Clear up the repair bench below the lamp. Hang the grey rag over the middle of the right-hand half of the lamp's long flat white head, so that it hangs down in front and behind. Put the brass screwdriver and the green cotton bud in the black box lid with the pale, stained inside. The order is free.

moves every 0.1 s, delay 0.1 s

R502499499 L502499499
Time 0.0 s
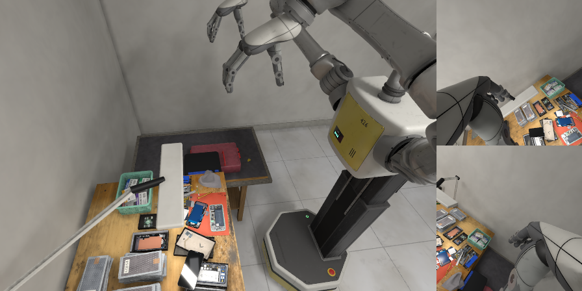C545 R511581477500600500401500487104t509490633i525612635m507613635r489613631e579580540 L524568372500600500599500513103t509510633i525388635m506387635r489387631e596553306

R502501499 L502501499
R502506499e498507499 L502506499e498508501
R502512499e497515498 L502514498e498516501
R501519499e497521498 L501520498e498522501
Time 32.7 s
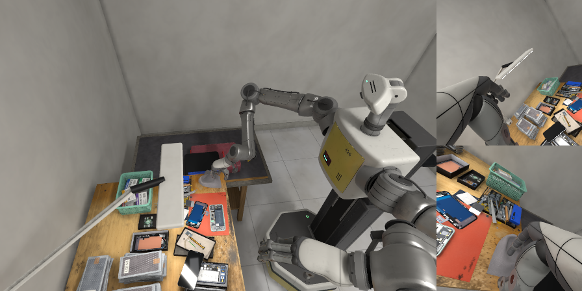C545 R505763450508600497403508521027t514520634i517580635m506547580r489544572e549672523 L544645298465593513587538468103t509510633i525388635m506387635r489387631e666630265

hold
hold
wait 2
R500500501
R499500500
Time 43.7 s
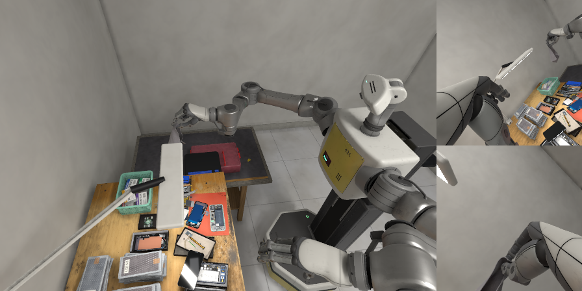C545 R456653436420559496441420496000t517543633i518558634m507549568r488547560e545666519 L544645298465593513587538468103t509510633i525388635m506387635r489387631e667631265

R477452478500497499500t501513495e484473469
R479452474500498500500t501513495e485472466
R482452471500498500500t501513495
R485455468500498500500t501513495
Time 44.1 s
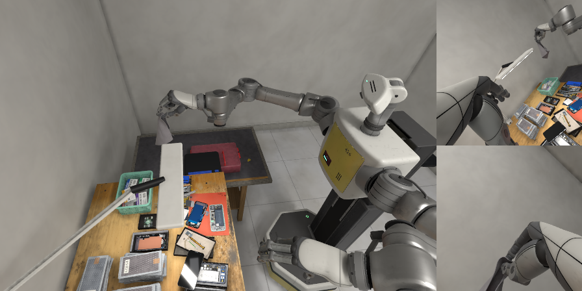C545 R446633427421561493440421494000t517543633i518558634m507549568r488547560e539654507 L544645298465593513587538468103t509510633i525388635m506387635r489387631e667630265

R488456465500498500500t501513495
R490461462t501513495
R494468458499499500500t501513495e494478453
R498475455t501513495e496480452
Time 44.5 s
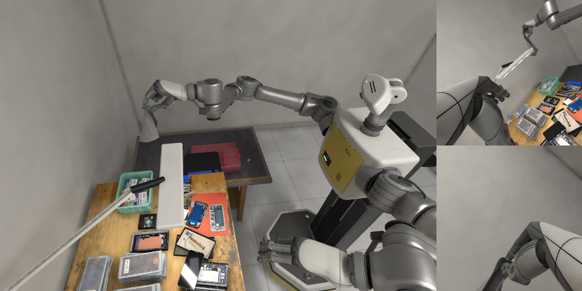C545 R441616412422562491439421493000t517543633i518558634m507549568r489547560e535643490 L544645298465593513587538468103t509510633i525388635m506387635r489387631e667631265

R502484454t501513495e498486453
R505491454500500501500t501513495
R508497455t501513495
R509499457t501513495
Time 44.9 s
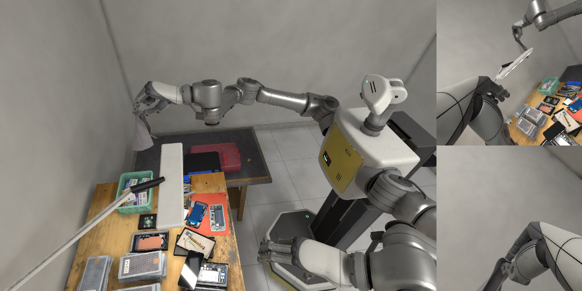C545 R441608393422562490439421493000t517543633i518558634m507549568r488547560e534636471 L544645298465593513587538468103t509510633i525388635m506387635r489387631e667631265

R510500457t501513495
R509501459500500500500t501513495e506495460
R509500466t501513495
R507500477t501513495
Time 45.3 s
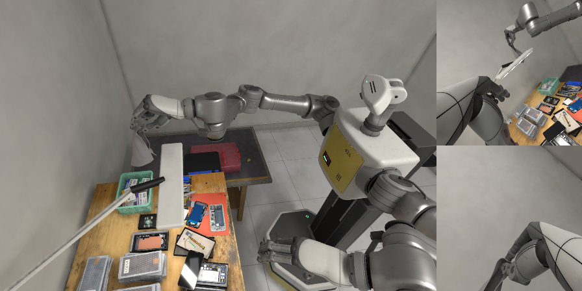C545 R444608374422562490439421492000t517543633i518558634m507549568r488547560e535635455 L544645298465593513587538468103t509510633i525388635m506387635r489387631e667630265

R504500489t501513495
Rt501513495
R501499502t501513495
Rt501513495
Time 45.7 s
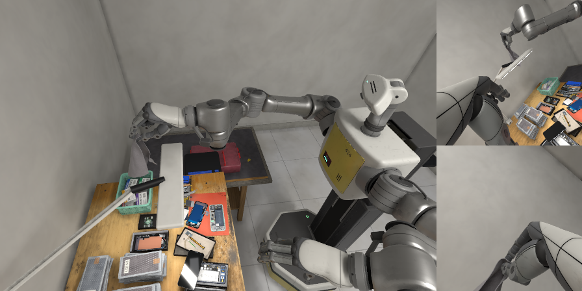C545 R445609367422562490439421492000t517543633i518558634m507549568r489547560e537634449 L544645298465593513587538468103t509510633i525388635m506387635r489387631e667630265

Rt501513495
Rt501513495
R502499502t501513495
R503498503t501513495
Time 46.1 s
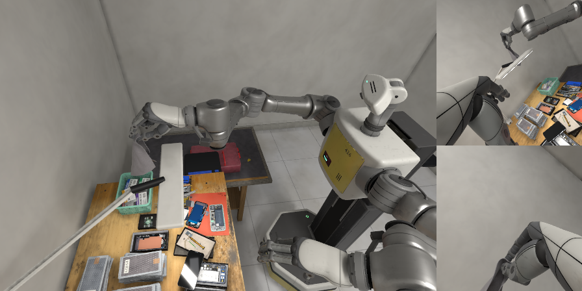C545 R445609367422562490439421492000t517543633i518558634m507549568r488547560e537634448 L544645298465593514587538468103t509510633i525388635m506387635r489387631e667630265

Rt501513495
R502499502t501513495
Rt501513495
Rt501513495
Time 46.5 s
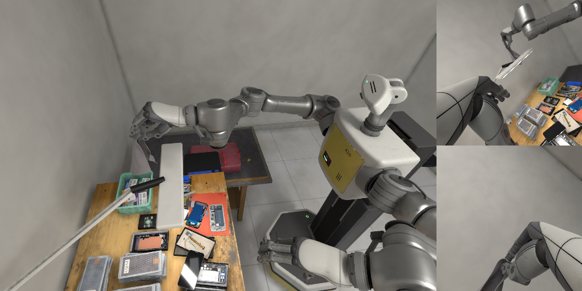C545 R446608368422562490439421492000t517543633i518558634m507549568r488547560e537634449 L544645298465593514587538468103t509510633i525388635m506387635r489387631e667630265

Rt501513495
Rt501513495
Rt501513495
Rt501513495
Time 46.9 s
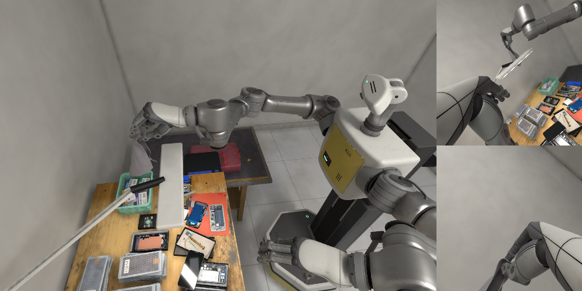C545 R446609368422562490439421492000t517543633i518558634m507549568r488547560e537634449 L544645298465593514587538468103t509510633i525388635m506387635r489387631e667630265

Rt501513495
Rt501513495
Rt501513495
Rt501513495
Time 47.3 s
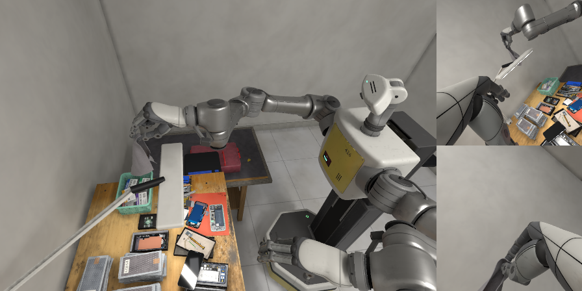C545 R446609368422562490439421492000t517543633i518558634m507549568r488547560e537634449 L544645298465593514587538468103t509510633i525388635m506387635r489387631e667630265

Rt501513495
Rt501513495
Rt501513495
Rt501513495
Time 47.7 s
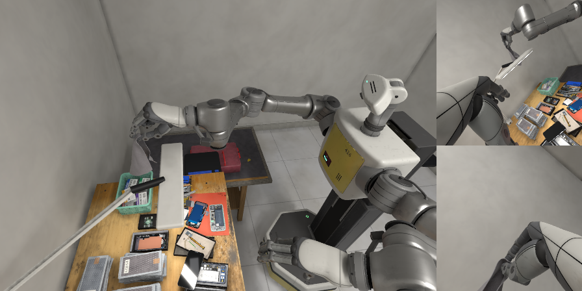C545 R446609368422562490439421492000t517543633i518558634m507549568r488547560e537634449 L544645298465593514587538468103t509510633i525388635m506387635r489387631e667630265

Rt501513495
Rt501513495
Rt501513495
Rt501513495
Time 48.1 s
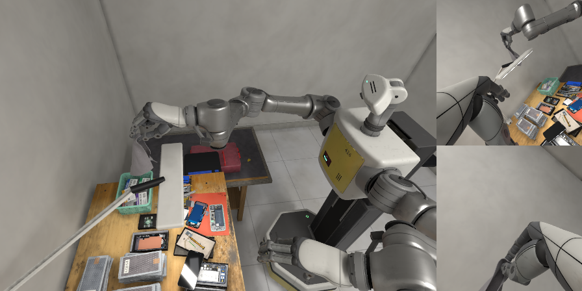C545 R446609368422562490439421492000t517543633i518558634m507549568r489547560e537634449 L544645298465593514587538468103t509510633i525388635m506387635r489387631e667630265

Rt501513495
Rt501513495
Rt501513495
Rt501513495
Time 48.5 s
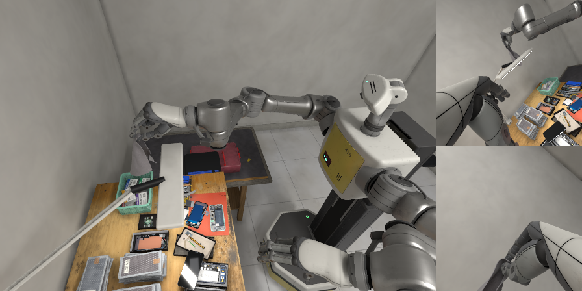C545 R446609368422562490439421492000t517543633i518558634m507549568r488547560e537634449 L544645298465593514587538468103t509510633i525388635m506387635r489387631e667630265

Rt501513495
Rt501513495
Rt501513495
Rt501513495
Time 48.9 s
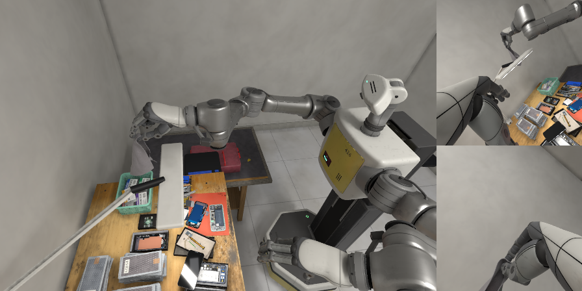C545 R446609368422562490439421492000t517543633i518558634m507549568r489547560e537634449 L544645298465593514587538468103t509510633i525388635m506387635r489387631e667630265

Rt501513495
Rt501513495
Rt501513495
Rt501513495
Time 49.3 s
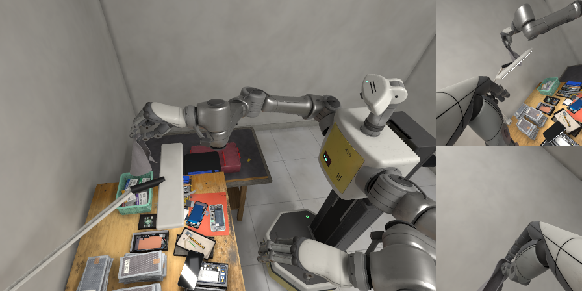C545 R446609368422562490439421492000t517543633i518558634m507549568r489547560e537634449 L544645298465593514587538468103t509510633i525388635m506387635r489387631e667630265

Rt501513495
R510500503t501513495
R520502504t501513495
R530504505t501513495
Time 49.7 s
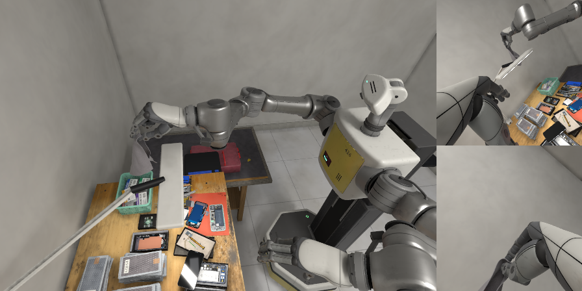C545 R447609368422562490439421492000t517543633i518558634m507549568r488547560e537634450 L544645298465593514587538468103t509510633i525388635m506387635r489387631e667630265

R537505506t501513495e496505515
R541507506t501513495e497503516
R540509506t501513495
R537512506t501513495
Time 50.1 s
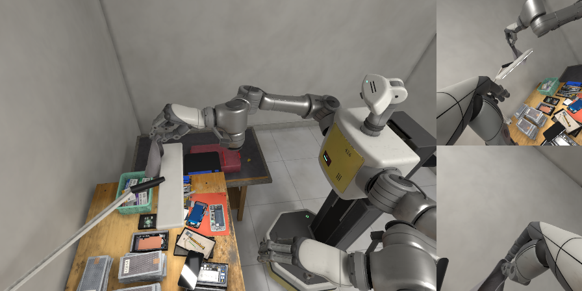C545 R460611369422561489439421493000t517543633i518558634m507549568r488547560e535636457 L544645298465593514587538468103t509510633i525388635m506387635r489387631e667630265

R534514506t501513495
R530519505t501513495
R527521504t501513495e498509505
R522523504t501513495
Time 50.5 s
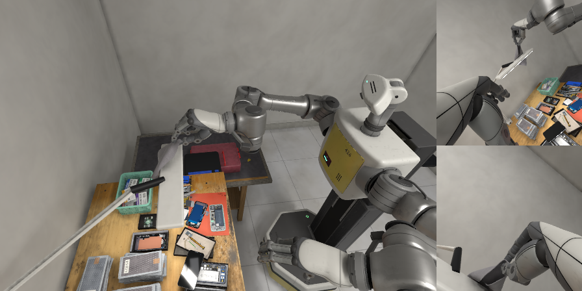C545 R474617371422561489439421492000t517543633i518558634m507549568r488547560e533640462 L544645298465593514587538468103t509510633i525388635m506387635r489387631e666630265

R519523504t501513495
R515525504t501513495
R512524503t501513495
R508523502t501513495
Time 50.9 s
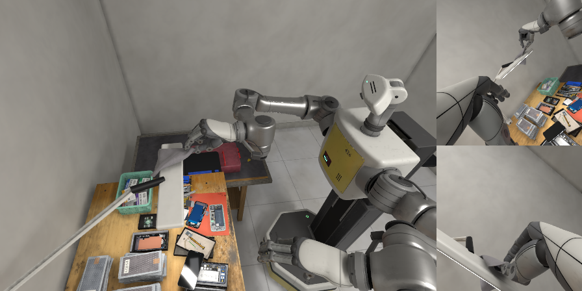C545 R481627372422561489439421492000t517543633i518558634m507549568r488547560e532646464 L544645298465593514587538468103t509510633i525388635m506387635r489387631e666631265

R504522501501500500500t501513495
R502520501t501513495e499509502
R502517501t501513495
R502511502t501513495
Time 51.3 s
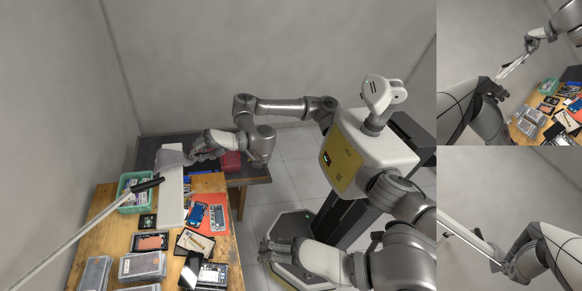C545 R483638372422561490439421492000t517543633i518558634m507549568r489547560e532652465 L544645298465593514587538468103t509510633i525388635m506387635r489387631e666630265

Rt501513495
Rt501513495
Rt501513495
Rt501513495
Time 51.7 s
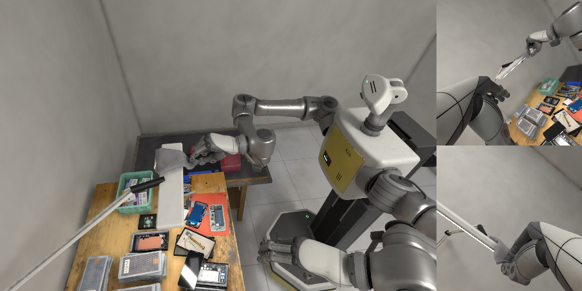C545 R483640372422561490439421492000t517543633i518558634m507549568r488547560e532653465 L544645298465593514587538468103t509510633i525388635m506387635r489387631e667630265

Rt501513495
Rt501513495
Rt501513495
Rt501513495
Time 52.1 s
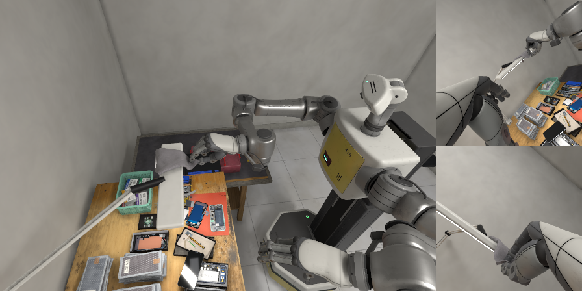C545 R483640372422562490439421492000t517543633i518558634m507549568r488547560e532653465 L544645298465593514587538468103t509510633i525388635m506387635r489387631e667630265

Rt500508497i501493497m500500502r500499502
Rt499497500i499503500m500497505r501497507
Rt498489501i498511501m500499510r501498506
Rt498487502i498513502m500499506r501497508
Rt498490501m500500503r500499506
